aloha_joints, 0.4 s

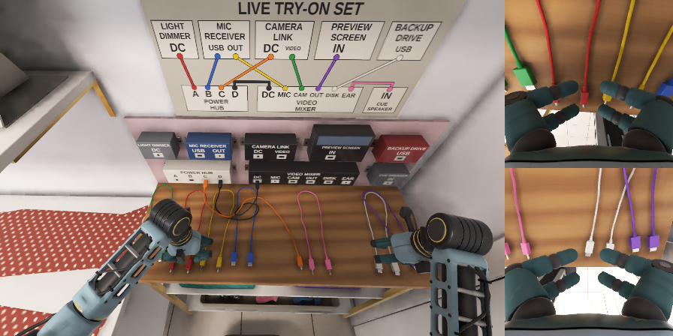R joints -16 9 23 127 18 -105 78, 340 -367 81, 18 0 -98, -1 -100 0, 24, tips 19 -20 109, 19 20 109, -19 20 109, -19 -20 109. L joints 3 27 -29 112 25 -101 129, 359 179 20, -2 0 -100, 6 -100 0, 24, tips 19 20 109, 19 -20 109, -19 -21 109, -19 20 109. Torso joints 833. Base. Head 0 49. Camera 130 0 671, 66 0 -75, 0 -100 0
[0.054, 0.466, -0.515, 1.962, 0.443, -1.764, 2.258, 0.22, 0.019, 0.020, 0.109, 0.019, -0.020, 0.109, -0.019, -0.021, 0.109, -0.019, 0.020, 0.109, -0.277, 0.156, 0.409, 2.219, 0.319, -1.826, 1.354, 0.22, 0.019, -0.020, 0.109, 0.019, 0.020, 0.109, -0.019, 0.020, 0.109, -0.019, -0.020, 0.109, 0.833, 0.000, 0.000, 0.000, 0.001, 0.848]

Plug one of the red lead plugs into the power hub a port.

[0.053, 0.475, -0.515, 1.945, 0.451, -1.745, 2.231, 0.20, 0.019, 0.019, 0.108, 0.019, -0.018, 0.108, -0.019, -0.019, 0.108, -0.019, 0.018, 0.108, -0.277, 0.156, 0.408, 2.220, 0.319, -1.826, 1.354, 0.22, 0.019, -0.021, 0.109, 0.019, 0.020, 0.109, -0.019, 0.020, 0.110, -0.019, -0.020, 0.109, 0.833, 0.000, 0.000, 0.000, 0.001, 0.848]
